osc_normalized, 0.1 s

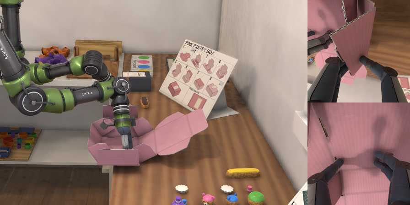R 525 -34 881, 16 2 -99, -2 100 2, 71, tips 0 -45 146, 12 45 147, -12 43 147. L 501 153 969, 49 -21 -84, 10 98 -19, 0, tips 0 10 141, 12 -5 144, -12 -8 148. Base. Camera 556 -1640 1690, 4 93 -36, 100 -3 3

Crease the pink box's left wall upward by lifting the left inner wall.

[0.000, 0.000, 0.000, 0.000, 0.000, 0.000, -0.13, 0.000, 0.032, 0.000, 0.000, -0.056, 0.001, 0.000, -0.013, 0.000, -0.001, 0.055, -0.007, 0.035, 0.026, 0.027, 1.00, 0.000, 0.056, 0.025, 0.000, -0.063, 0.019, 0.000, -0.075, 0.025, 0.000, 0.000, 0.000]
